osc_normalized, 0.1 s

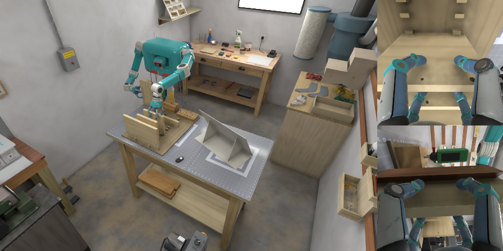R 379 -15 1093, 5 100 3, 73 -6 68, 69, tips 0 -42 123, 41 0 123, 0 41 123, -42 0 123. L 663 348 1144, 24 -1 -97, -67 72 -17, 63, tips 0 38 123, 37 0 124, 0 -38 123, -38 0 123. Base. Camera 1670 1226 2123, -67 -39 -63, -50 86 0

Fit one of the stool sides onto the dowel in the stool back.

[0.000, 0.000, 0.000, 0.000, 0.000, 0.000, -0.11, 0.000, 0.000, 0.000, 0.000, 0.000, 0.000, 0.000, 0.000, 0.000, 0.000, 0.000, 0.000, 0.000, 0.000, 0.000, 0.000, 0.000, 0.000, -0.01, 0.000, 0.000, 0.000, 0.000, 0.000, 0.000, 0.000, 0.000, 0.000, 0.000, 0.000, 0.000, 0.000, 0.000, 0.000]
